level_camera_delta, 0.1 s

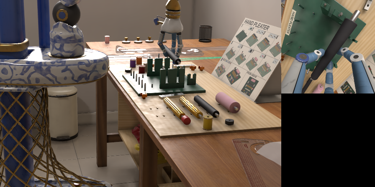R 130 395 1897, -2 100 8, 97 0 24, 34, tips 0 -17 149, 23 17 150, -24 19 153. Base. Camera 1338, 1 29 96, 100 -2 0

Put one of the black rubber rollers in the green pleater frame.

R500508504501500499485t500515493i492489496m506491498 B500500500
